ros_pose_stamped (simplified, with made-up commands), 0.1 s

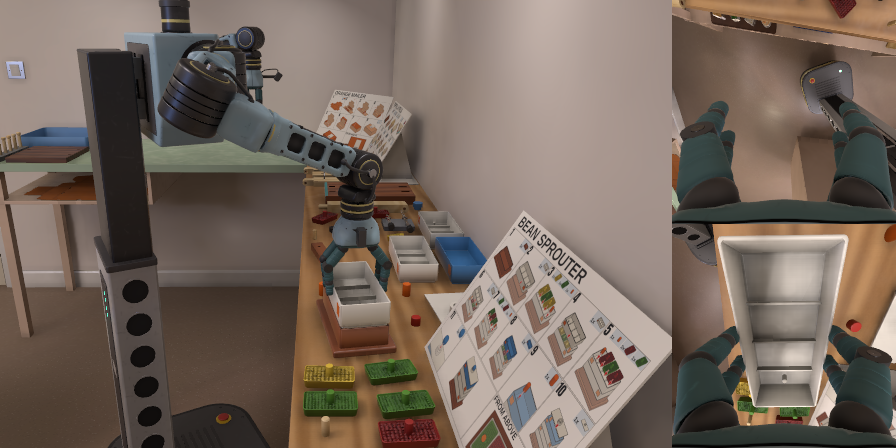R 227 -492 96, -1 0 -100, 95 -33 -1, 84, tips 19 -50 131, 19 50 131, -19 50 131, -19 -50 131. L 342 308 302, 0 0 -100, -34 -94 0, 112, tips 19 66 131, 19 -66 131, -19 -66 131, -19 66 131. Base. Camera -278 -1313 543, 46 82 -32, 87 -49 1
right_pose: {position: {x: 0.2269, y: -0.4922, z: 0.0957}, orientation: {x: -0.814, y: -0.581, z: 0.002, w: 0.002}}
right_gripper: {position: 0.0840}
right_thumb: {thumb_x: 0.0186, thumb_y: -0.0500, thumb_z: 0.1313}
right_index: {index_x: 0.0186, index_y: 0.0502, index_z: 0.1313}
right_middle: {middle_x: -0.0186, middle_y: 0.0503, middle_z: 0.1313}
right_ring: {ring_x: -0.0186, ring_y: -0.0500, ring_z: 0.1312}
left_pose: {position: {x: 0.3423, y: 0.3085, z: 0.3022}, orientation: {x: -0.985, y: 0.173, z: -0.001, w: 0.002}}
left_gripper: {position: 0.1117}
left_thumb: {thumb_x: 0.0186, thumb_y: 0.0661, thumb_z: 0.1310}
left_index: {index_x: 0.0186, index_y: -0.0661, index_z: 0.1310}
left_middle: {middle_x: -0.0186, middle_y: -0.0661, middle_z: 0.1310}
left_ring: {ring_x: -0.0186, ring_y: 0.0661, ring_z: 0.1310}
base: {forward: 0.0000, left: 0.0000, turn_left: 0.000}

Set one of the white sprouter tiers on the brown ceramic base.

right_pose: {position: {x: 0.2265, y: -0.4918, z: 0.0915}, orientation: {x: -0.814, y: -0.581, z: 0.002, w: 0.002}}
right_gripper: {position: 0.0693}
right_thumb: {thumb_x: 0.0186, thumb_y: -0.0335, thumb_z: 0.1315}
right_index: {index_x: 0.0186, index_y: 0.0223, index_z: 0.1301}
right_middle: {middle_x: -0.0186, middle_y: 0.0224, middle_z: 0.1301}
right_ring: {ring_x: -0.0186, ring_y: -0.0225, ring_z: 0.1301}
left_pose: {position: {x: 0.3423, y: 0.3091, z: 0.3020}, orientation: {x: -0.985, y: 0.173, z: -0.001, w: 0.001}}
left_index: {index_x: 0.0186, index_y: -0.0662, index_z: 0.1310}
left_middle: {middle_x: -0.0186, middle_y: -0.0662, middle_z: 0.1310}
base: {forward: 0.0000, left: -0.0001, turn_left: 0.000}
